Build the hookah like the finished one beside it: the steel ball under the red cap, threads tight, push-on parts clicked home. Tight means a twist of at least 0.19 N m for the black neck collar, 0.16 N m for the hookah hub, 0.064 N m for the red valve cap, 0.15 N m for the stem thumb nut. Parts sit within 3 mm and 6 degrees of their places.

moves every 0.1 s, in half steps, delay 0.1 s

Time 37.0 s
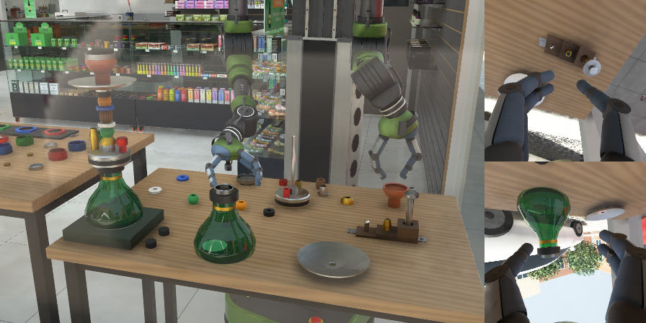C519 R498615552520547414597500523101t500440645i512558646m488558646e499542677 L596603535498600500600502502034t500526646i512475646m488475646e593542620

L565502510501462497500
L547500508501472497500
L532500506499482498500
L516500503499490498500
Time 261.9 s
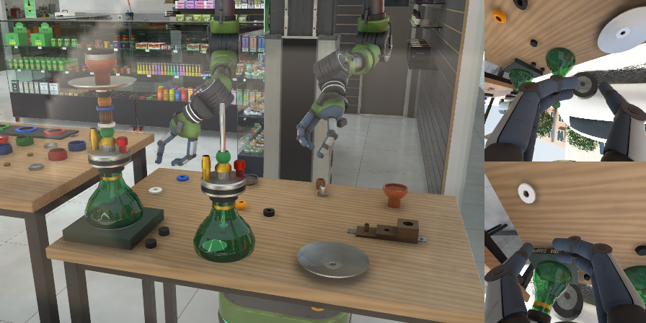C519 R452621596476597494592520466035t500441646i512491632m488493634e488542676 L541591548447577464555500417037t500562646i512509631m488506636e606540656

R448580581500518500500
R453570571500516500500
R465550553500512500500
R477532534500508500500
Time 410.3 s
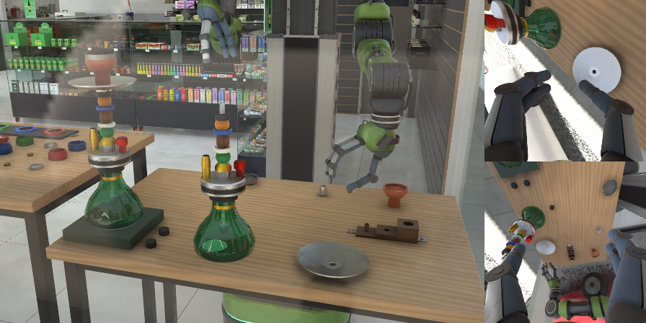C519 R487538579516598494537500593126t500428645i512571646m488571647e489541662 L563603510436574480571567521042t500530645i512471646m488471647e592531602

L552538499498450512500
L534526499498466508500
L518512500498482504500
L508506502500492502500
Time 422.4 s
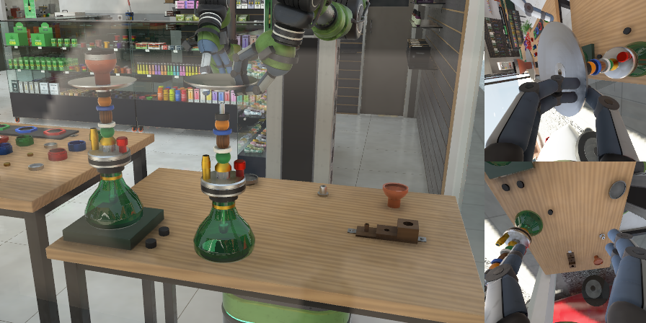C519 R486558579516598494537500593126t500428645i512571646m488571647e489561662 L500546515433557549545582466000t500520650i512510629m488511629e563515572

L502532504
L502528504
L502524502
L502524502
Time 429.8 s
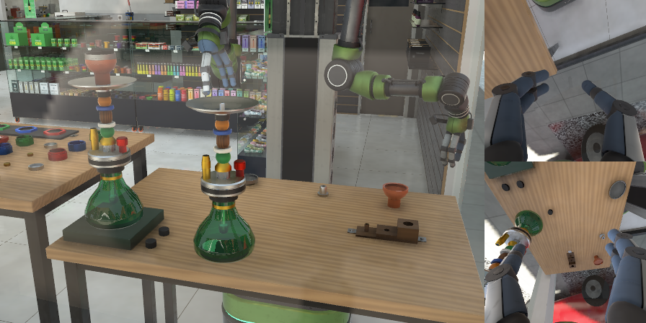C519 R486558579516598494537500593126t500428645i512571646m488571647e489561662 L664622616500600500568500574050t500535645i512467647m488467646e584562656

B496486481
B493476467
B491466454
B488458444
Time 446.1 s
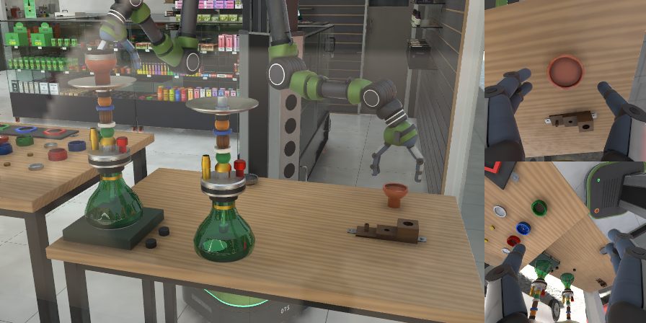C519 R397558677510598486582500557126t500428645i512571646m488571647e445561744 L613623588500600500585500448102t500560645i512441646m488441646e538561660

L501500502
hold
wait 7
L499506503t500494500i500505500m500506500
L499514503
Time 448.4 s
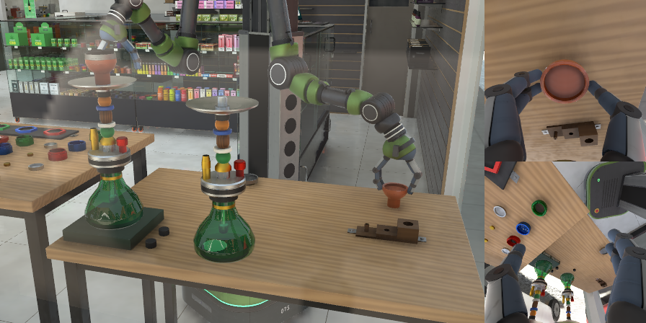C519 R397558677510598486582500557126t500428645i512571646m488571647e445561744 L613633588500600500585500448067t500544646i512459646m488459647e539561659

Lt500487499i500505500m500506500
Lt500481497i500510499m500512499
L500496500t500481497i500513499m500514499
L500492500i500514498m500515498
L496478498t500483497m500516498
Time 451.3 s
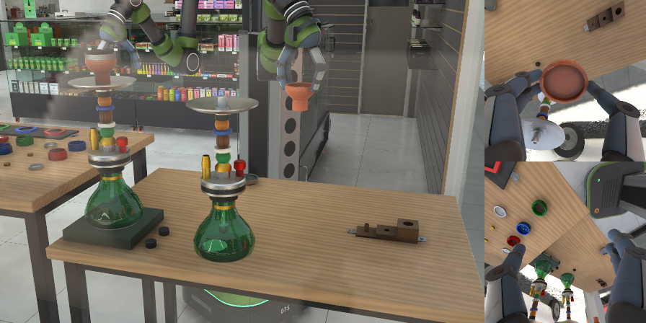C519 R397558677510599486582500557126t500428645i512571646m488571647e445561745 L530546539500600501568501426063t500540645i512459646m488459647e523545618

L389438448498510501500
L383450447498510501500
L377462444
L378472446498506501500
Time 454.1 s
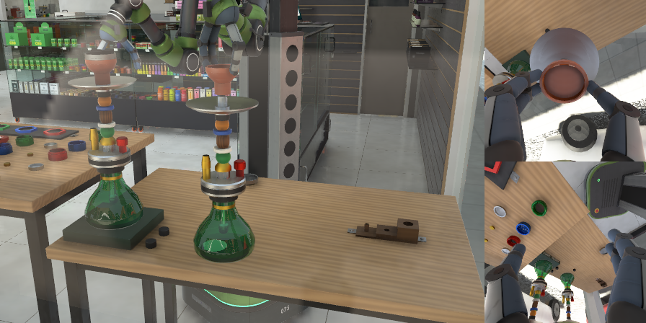C519 R397558677510598486582500557126t500428645i512571646m488571647e445561745 L492540521501600500562500422063t500540645i512459646m488459647e503530604

L501528504
L501518504
L501508502
hold
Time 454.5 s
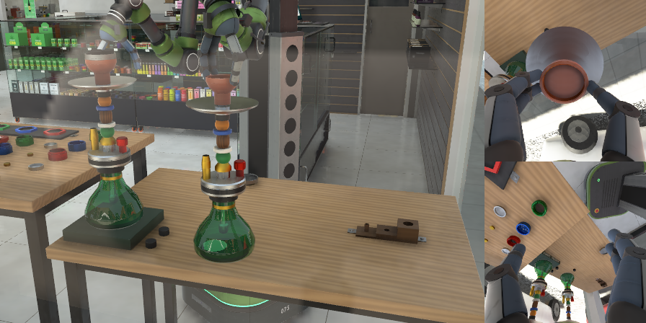C519 R397558677510598486582500557126t500428645i512571646m488571647e445561745 L492544521500600500562500422063t500540645i512459646m488459647e504531606

hold
hold
L501498504500498500500t500487498i500511499m500512499
L501496504t500496500i500504500m500504500
L501488504t500501500i500499500m500499500
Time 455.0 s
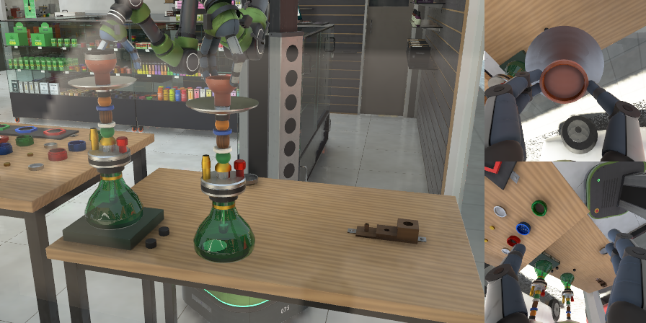C519 R397558677510598486582500557126t500428645i512571646m488571647e445561745 L492544521500600500563500422064t500540645i512459647m488459647e504531606

L501478504t500502500i500498500m500498500
L500456510500502500500t500503500i500497500m500497500
L501438519t500504500i500496500m500496500
L502426538500500500500t500513500i500488500m500488500
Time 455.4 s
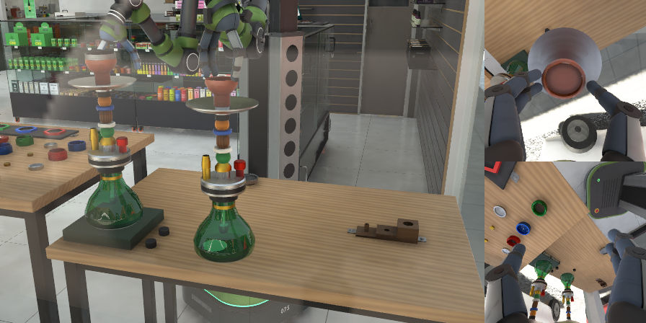C519 R397558677510598486582500557126t500428645i512571646m488571647e445561745 L492537522500600500562500422072t500544645i512455647m488455647e503530604

L501430555t500517500i500485500m500485500
L503458571
L503494585
L504538594
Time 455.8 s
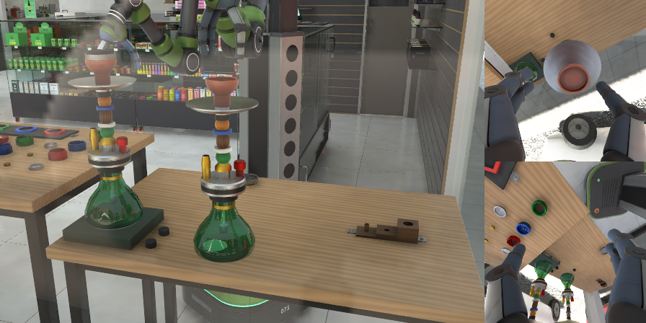C519 R397558677510598486582500557126t500428645i512571646m488571647e445561745 L492531532500600500563500422100t500559646i512442647m488442647e503532607

L506570600
L509590601
L509596601
L507598602
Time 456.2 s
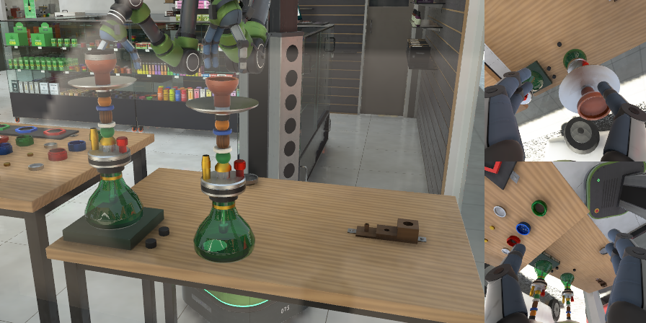C519 R397558677510598486582500557126t500428645i512571646m488571647e445561745 L493546551500600500563500422102t500560645i512441647m488441647e506546622

L507598602502500499500
L507600602
L507600602
L507600602
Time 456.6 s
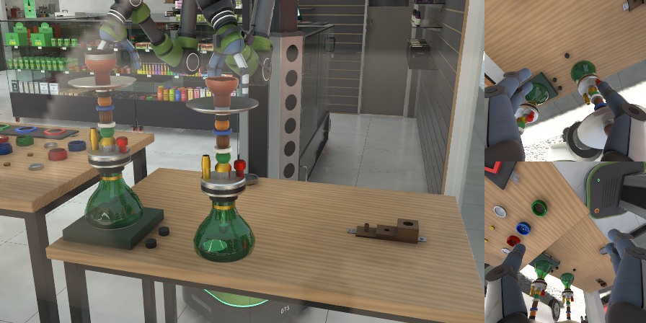C519 R397558677510598486582500557126t500428645i512571646m488571647e445561745 L495563568501600500563500422102t500560645i512441647m488441647e512557642

L507598602
L509598601
L509598601
L509600601
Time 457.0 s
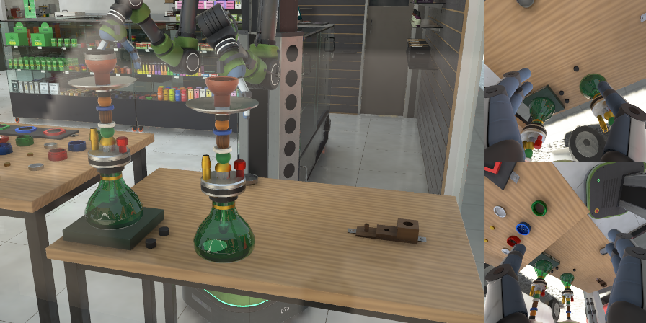C519 R397558677510598486582500557126t500428645i512571646m488571647e445561745 L496581585501600501563500422102t500560645i512441647m488441647e521562663

L507598602
L509598601
L510598600
L515598599
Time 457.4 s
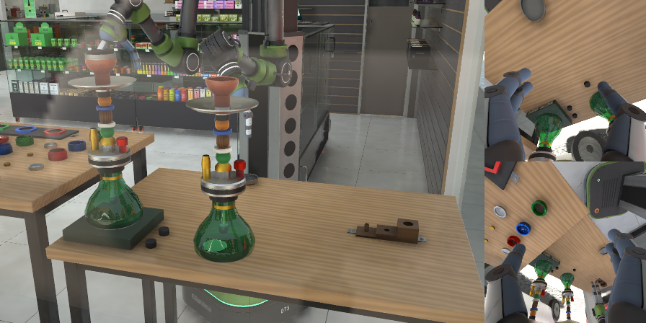C519 R397558677510598486582500557126t500428645i512571646m488571647e445561744 L497595599501600501563500422102t500560645i512441647m488441647e532562682

L518598600
L523598601
L528598600
L529596599
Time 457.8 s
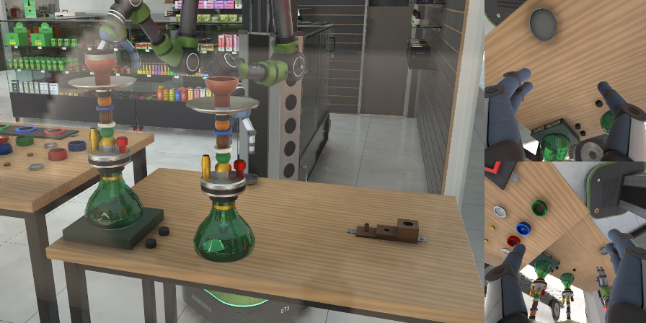C519 R397558677510598486582500557126t500428645i512571646m488571647e445561744 L501615618501600501563500422102t500560645i512441647m488441647e545558695

L529596599
L526588591
L526576580498502501500
L519556560
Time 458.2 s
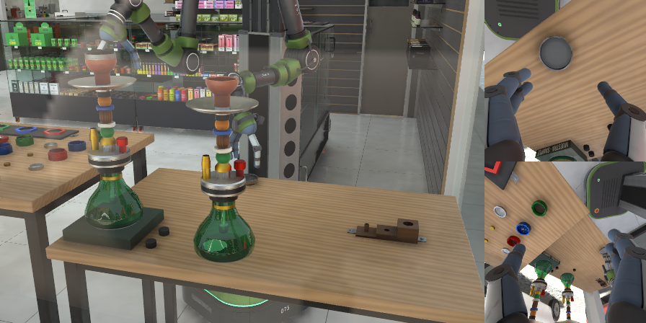C519 R397558677510598486582500557126t500428645i512571646m488571647e445561744 L505628632501600500563499422102t500560645i512441647m488441647e558553699

L513536540
L508520522
L504510512
hold
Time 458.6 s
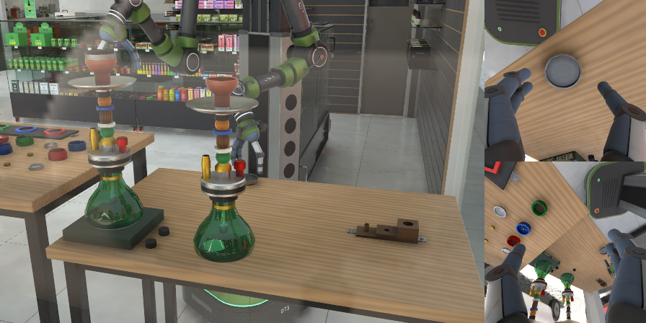C519 R397558677510598486582500557126t500428645i512571646m488571647e445561744 L506633637501600500562499422102t500560645i512441647m488441647e562551698

hold
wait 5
L502500499
hold
hold
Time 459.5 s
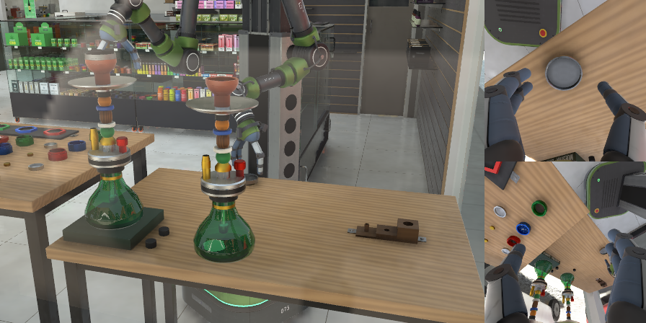C519 R397558677510598486582500557126t500428645i512571646m488571647e445561744 L506633637501600500562500422102t500560645i512441647m488441647e562551698

L500500500
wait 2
L501508502t500495500i500505500m500504500
L499516503
L499530503t500495500i500505500m500504500
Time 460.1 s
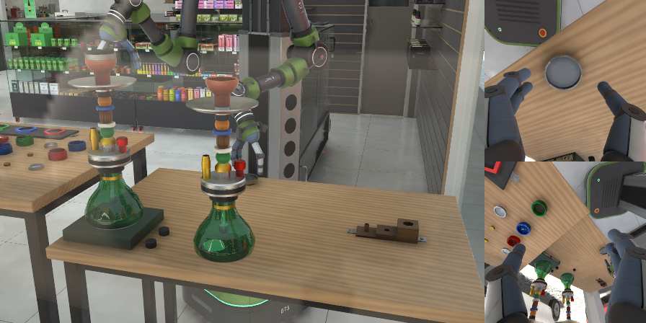C519 R397558677510598486582500557126t500428645i512571646m488571647e445561744 L506634637501600500562499422098t500558645i512443647m488443647e562552698

L497540502501500502500t500495500i500505500m500504500
L497542502t500495500i500505500m500504500
L497536502t500495500i500505500m500504500
L498526501t500495500i500505500m500505500
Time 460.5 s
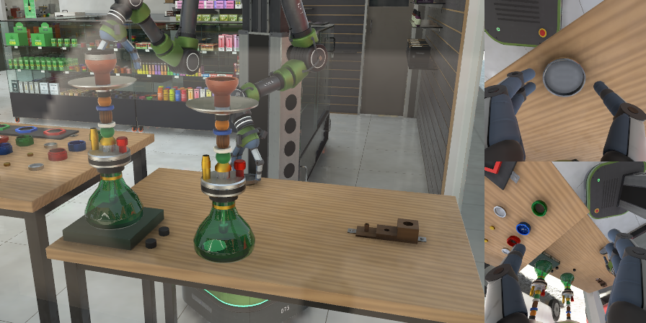C519 R397558677510598486582500557126t500428645i512571646m488571647e445561744 L506641637500600501562500422086t500551645i512449647m488448647e560553697

L501516502t500495500i500505500m500505500
Lt500495500i500505500m500505500
Lt500495500i500505500m500505500
Lt500495500i500505500m500505500
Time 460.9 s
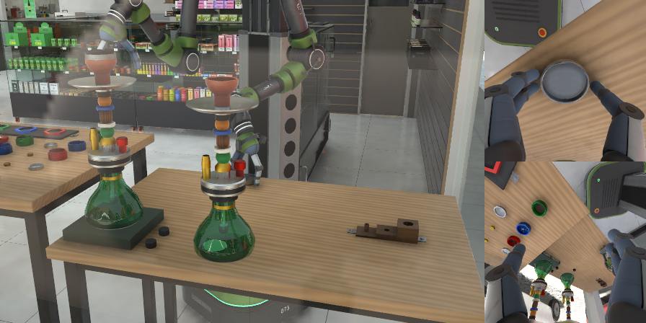C519 R397558677510598486582500557126t500428645i512571646m488571647e445561744 L506643637500600501562500422074t500546645i512455647m488453647e559553696

Lt500495500i500505500m500505500
Lt500495500i500505500m500505500
Lt500499500i500505500m500505500
Li500499500m500501500
Lt500493500i500504500m500504500
L501496502t500486498i500509499m500508499
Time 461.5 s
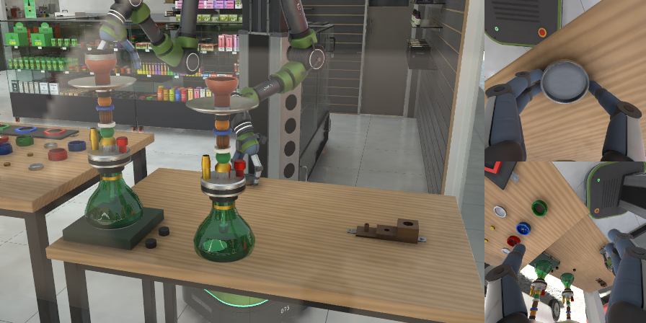C519 R397558677510598486582500557126t500428645i512571646m488571647e445561744 L506643637500600501562500422067t500543646i512458647m488458647e559553696

L501492502t500481497i500514499m500513499
L498480497i500514498
L495464489t500483497i500516498m500515498
L491444472
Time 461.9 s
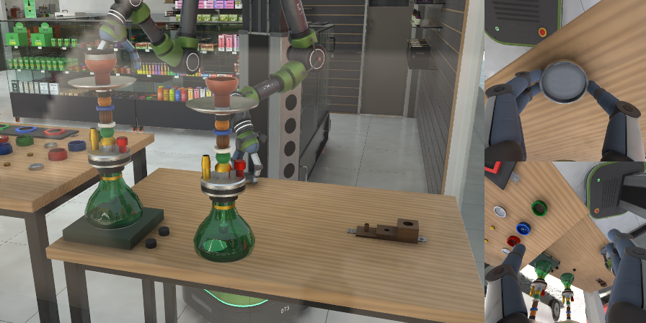C519 R397558677510598486582500557126t500428645i512571646m488571647e445561744 L505641636500600501562500422064t500540645i512459647m488458647e560553697

L483424454500498500500
L475410435
L467404421
L465402410
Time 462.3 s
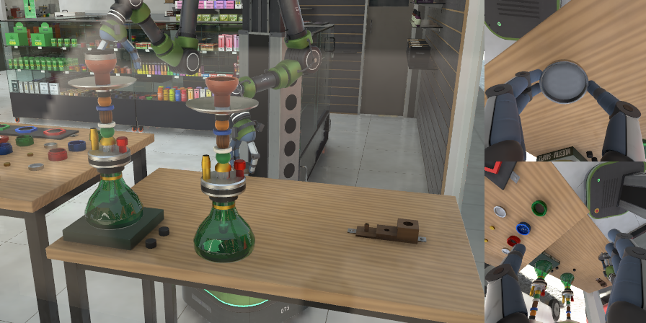C519 R397558677510598486582500557126t500428645i512571646m488571647e445561744 L501625625500600501563501422064t500540645i512459647m488458647e553555698

L463402404
L463400404498498501500
L463400404
L461400405
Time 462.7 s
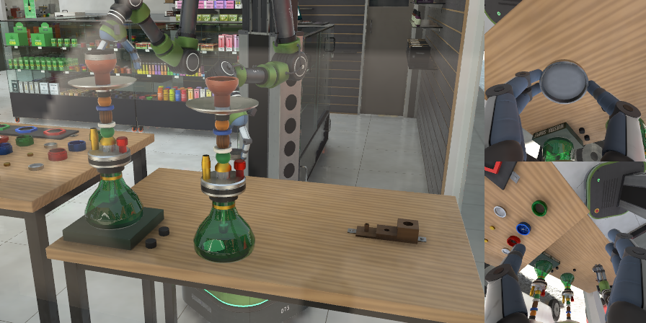C519 R396558677510598486582500557126t500428645i512571646m488571647e445561744 L494608608499600501563501423064t500540645i512459647m488458647e540560689

L461400405499498498500
L463402404
L463402404
L463400404500498500500
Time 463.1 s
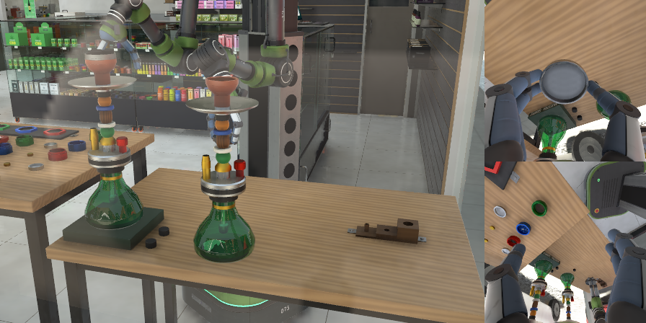C519 R397558677510598486582500557126t500428645i512571646m488571647e445561745 L488594594500600500564500423064t500540645i512459647m488458647e526563673

L461400405
L461400405
L461400405
L464398406
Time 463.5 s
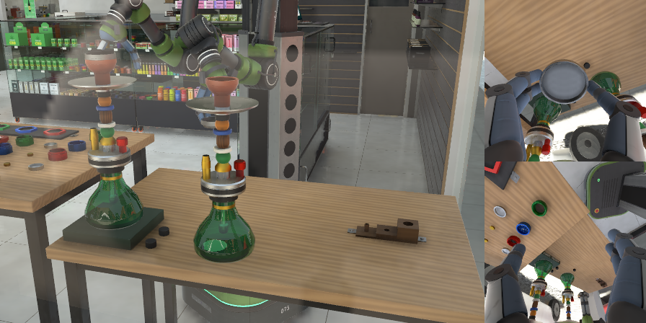C519 R397558677510598486582500557126t500428645i512571646m488571647e445561745 L481577577500600501565501424064t500540645i512459647m488458647e513560654

L464398406498498501500
L466400405
L468400403
L472400403500502500500
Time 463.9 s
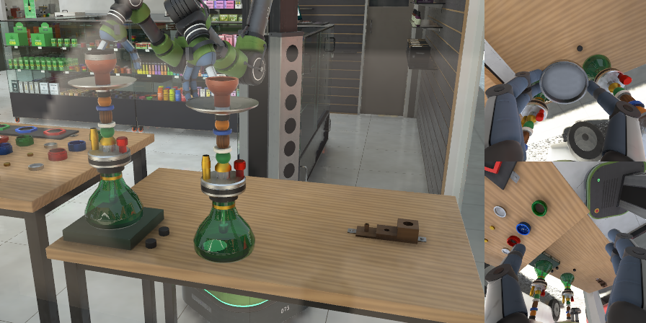C519 R397558677510598486582500557126t500428645i512571646m488571647e445561745 L475560560500600501565501424064t500540645i512459647m488458647e502552635

L475398403
L478398404
L479398403500504500500
L489406406
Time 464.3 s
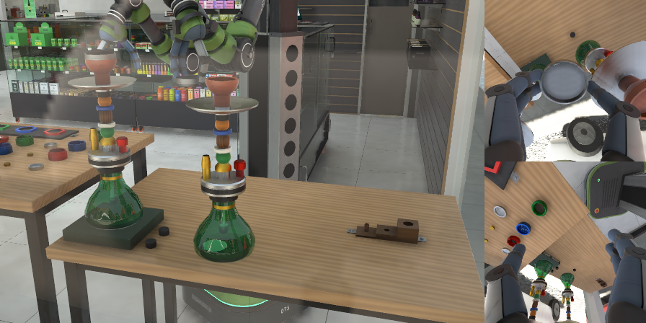C519 R397558677510598486582500557126t500428645i512571646m488571647e445561745 L471544543500600501564501423064t500540645i512459647m488458647e494538617

L505420412497504499500
L532444420
L562470431
L587492443
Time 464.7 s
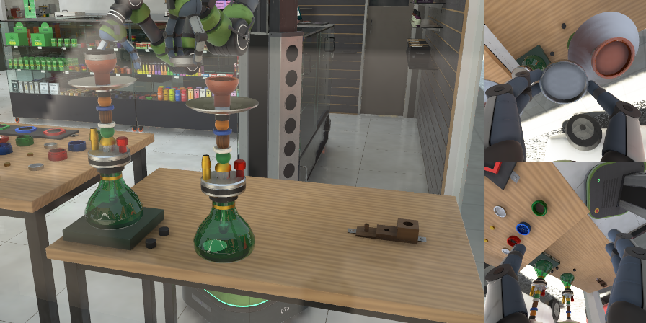C519 R397558677510598486582500557126t500428645i512571646m488571647e445561745 L474533529501600501563500422064t500540645i512459647m488458647e494527606

L598508455
L587512467
L563512479
L536506489
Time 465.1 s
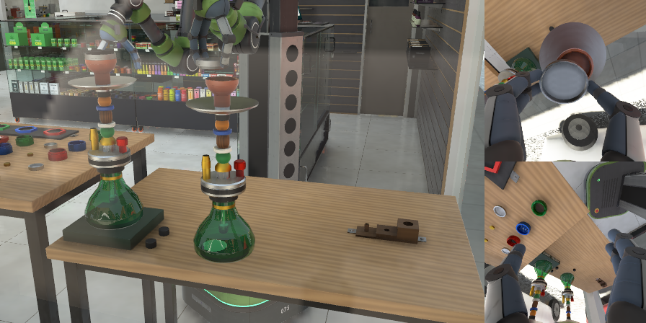C519 R397558677510599486582500557126t500428645i512571646m488571647e445561745 L490535521500600501563500422064t500540645i512459647m488458647e502527603

L518502498
L508498502
hold
hold
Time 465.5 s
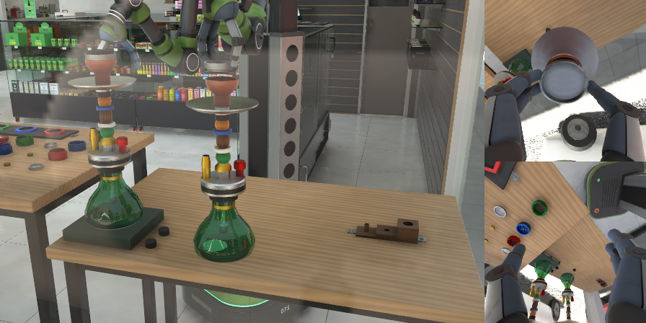C519 R397558677510598486582500557126t500428645i512571646m488571647e445561745 L491536521500600500563500422064t500540645i512459647m488458647e503528603

L502498503
hold
hold
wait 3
L499496506
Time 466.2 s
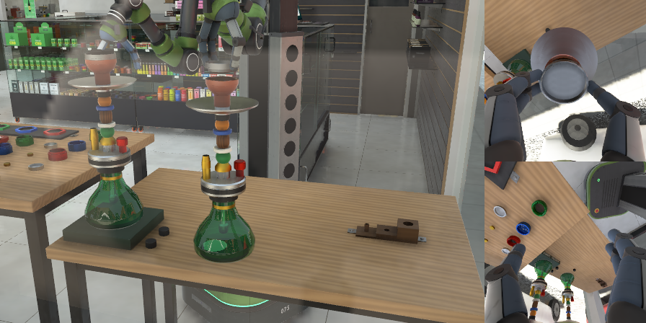C519 R397558677510598486582500557126t500428645i512571646m488571647e445561745 L492536521500600500563500422064t500540645i512459647m488458647e503528603

hold
hold
L501496504
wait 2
L501502504500502500500
L501506504
L501514504503502501500
L501520504
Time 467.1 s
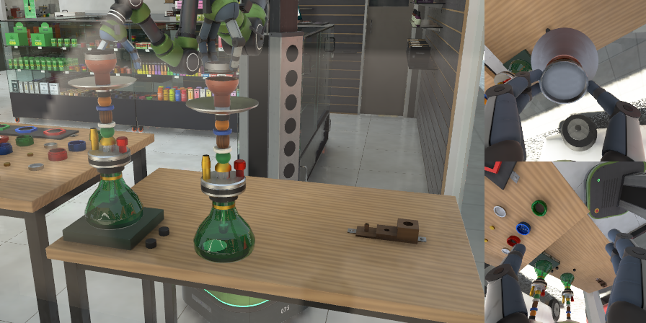C519 R397558677510598486582500557126t500428645i512571646m488571647e445561745 L492537521500600501562501422064t500540645i512459647m488458647e503528603

L501520504
L499518503
L499512503
L499508503
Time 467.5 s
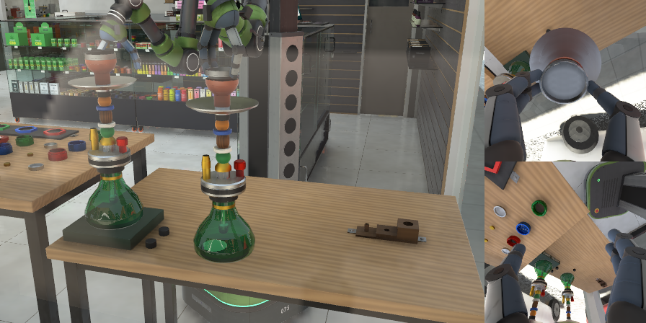C519 R397558677510598486582500557126t500428645i512571646m488571647e445561745 L492541521500600502562501422064t500540645i512459647m488458647e503530604

hold
hold
hold
Lt500487499i500512499m500511499
L501496504t500496500i500504500m500504500
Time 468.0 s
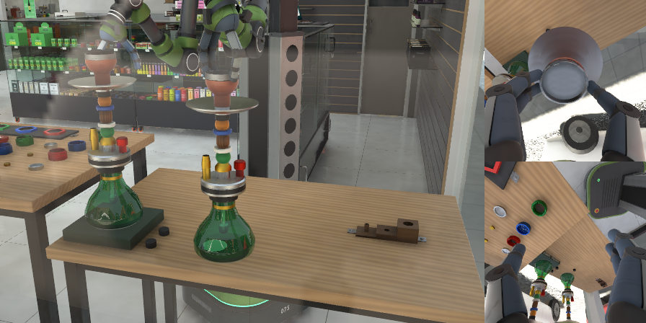C519 R397558677510598486582500557126t500428645i512571646m488571647e445561745 L491541521500600502562501422064t500540645i512459647m488458647e504530604

L501488504t500501500i500499500m500499500
L501480504t500502500i500498500m500498500
L501468504t500503500i500497500m500497500
L499460503t500504500i500496500m500496500
L501460502t500508500i500494500m500494500
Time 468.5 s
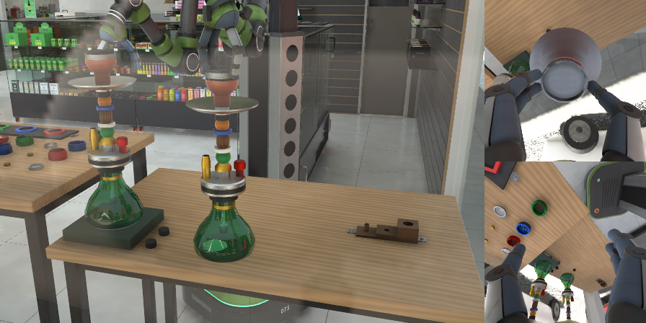C519 R397558677510598486582500557126t500428645i512571646m488571647e445561745 L491537521500600502562501422071t500544645i512456647m488455647e503528603

L501468502m500496500
L502480503
L501488504
hold
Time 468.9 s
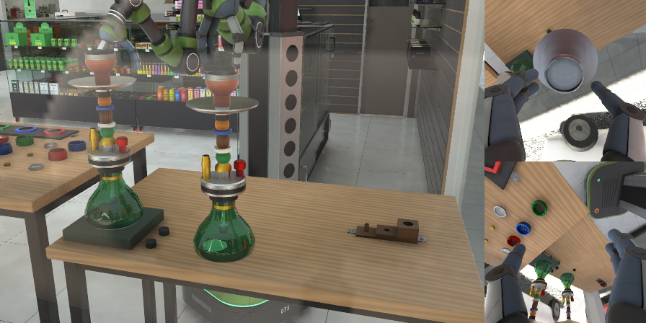C519 R397558677510598486582500557126t500428645i512571646m488571647e445561745 L492534521500600502562501422081t500550645i512452647m488452647e503526602

hold
hold
L508498512t500496500i500504500m500504500
L518498522t500488500i500512500m500512500
L534502542498502501500t500488500
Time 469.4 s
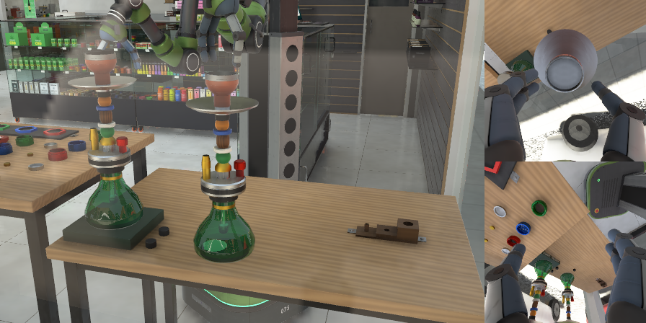C519 R397558677510598486582500557126t500428645i512571646m488571647e445561745 L493533522500600502562501422074t500546645i512455647m488455647e503527602

L548510559t500496500i500503500m500503500
L557528572497502502500t500482497i500514498m500514498
L560548577497502502500t500495499i500504499m500504499
L558572574497502502500t500479495i500517497m500517497
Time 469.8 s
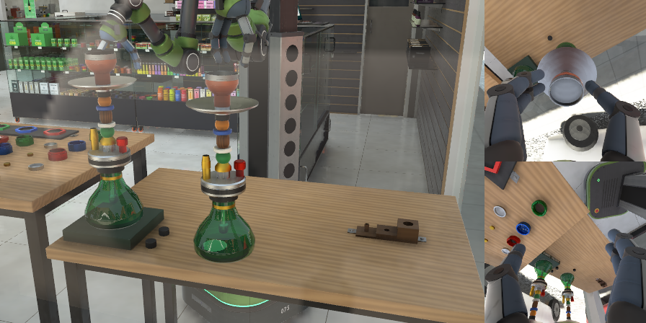C519 R397558677510598486582500557126t500428645i512571646m488571647e445561745 L500536531499600500561500421051t500534645i512465646m488466646e509537610

L552590569t500505502i500497501m500497501
L549602561498502501500t500507502
L544610557498502501500
L535612551497502502500
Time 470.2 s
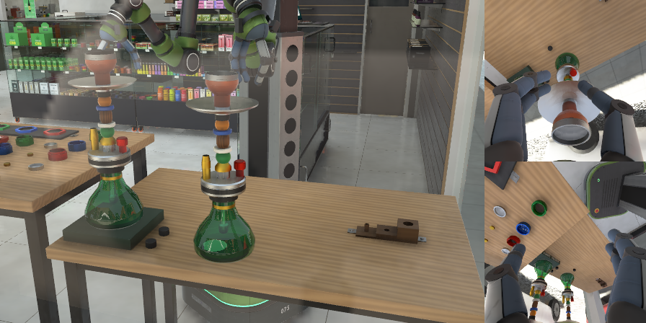C519 R397558677510598486582500557126t500428645i512571646m488571647e445561745 L509552542498600498560500420050t500534645i512467646m488467647e515550626

L525614546
L504616538498502501500
L489620530499504498500
L471622522501504497500
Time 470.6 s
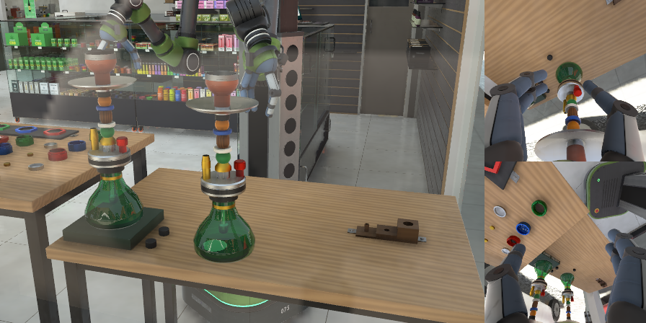C519 R397558677510598486582500557126t500428645i512571646m488571647e445561745 L512574549497600497559500419054t500537646i512465647m488465647e519557641

L463624516
L459624514502502499500
L456624513502504499500
L457624515
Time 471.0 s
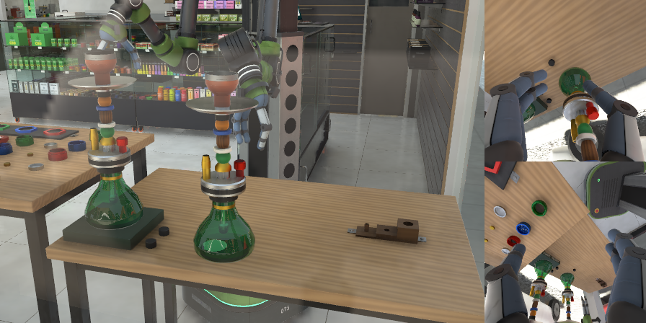C519 R397558677510598486582500557126t500428645i512571646m488571647e445561745 L506593551498600498558500418055t500537646i512465647m488465647e519559648

L457624515500504500500
L457624515500504500500
L457622515
L460612513502502499500
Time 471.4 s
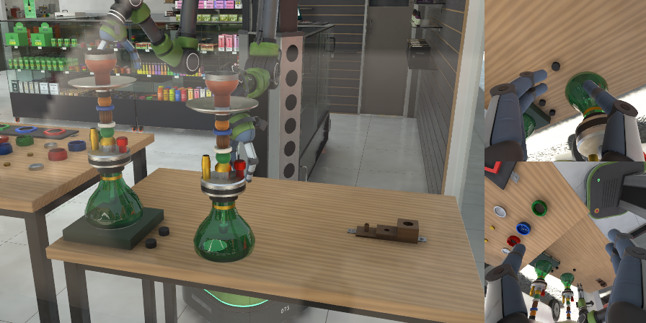C519 R397558677510598486582500557126t500428645i512571646m488571647e445561745 L499615553499600499556500417055t500537646i512465647m488465647e518560650

L465598512
L474572508500502500500
L483546507
L492524503
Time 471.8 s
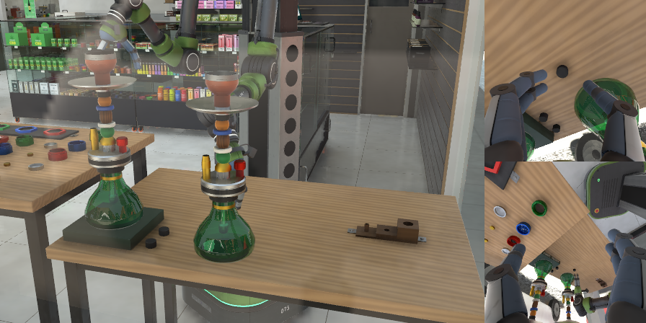C519 R397558677510598486582500557126t500428645i512571646m488571647e445561745 L493631555500600500555500417055t500537646i512465647m488465647e516559648

hold
L498504501
L499500503
hold
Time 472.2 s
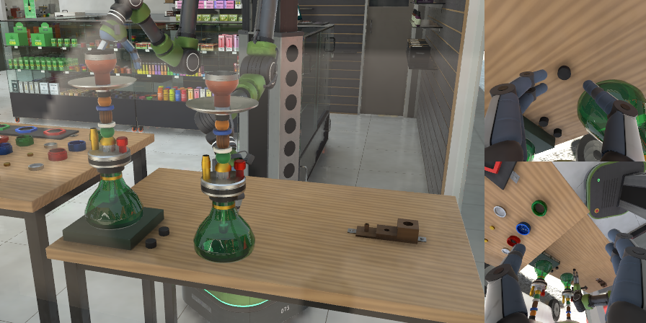C519 R397558677510598486582500557126t500428645i512571646m488571647e445561745 L492633555499600500555500416055t500537646i512465647m488465647e515559648

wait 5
L500500500
hold
hold
L501498502
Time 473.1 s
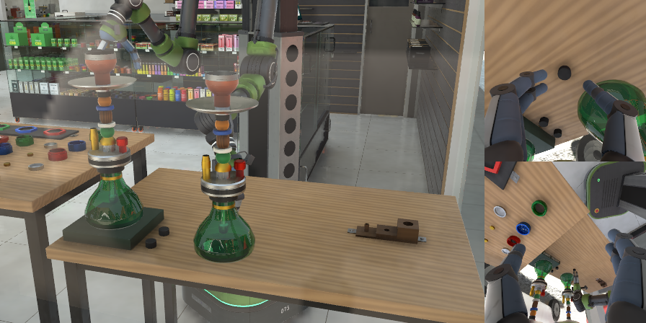C519 R397558677510598486582500557126t500428645i512571646m488571647e445561745 L492634555499600500555500416055t500537646i512465647m488465647e515559648

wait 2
L501504502t500495500i500505500m500505500
L501514502
L500528500t500495500i500505500m500505500
L498538501t500494500i500505500m500505500
